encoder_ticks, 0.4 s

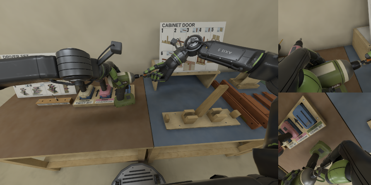R joints 106 49 -101 91 -37 65 -71, 480 -78 275, -19 98 -8, 10 -7 -99, 0, tips 21 41 124, 16 57 127, 7 43 70, -10 41 60, -22 40 54. L joints 108 41 -88 127 -119 77 -68, 456 44 269, 18 -43 -88, -97 -21 -10, 45, tips 15 -14 124, 21 -75 125, 4 -73 125, -11 -71 122, -27 -82 110. Torso joints 369. Base. Camera 105 -8 539, 70 -6 -71, -9 -100 0
3257,2602,901,3087,1625,2792,1242,0,21,41,124,16,57,127,7,43,70,-10,41,60,-22,40,54,3275,2514,1048,3499,698,2921,1274,45,15,-14,124,21,-75,125,4,-73,125,-11,-71,122,-27,-82,110,369,0,0,2048

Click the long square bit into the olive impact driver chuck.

3257,2602,901,3088,1625,2792,1242,27,56,104,74,26,144,96,3,147,108,-17,138,103,-40,117,90,3278,2515,1051,3498,703,2922,1272,30,19,-61,107,20,-49,118,5,-59,121,-10,-64,120,-27,-82,110,369,0,0,2048
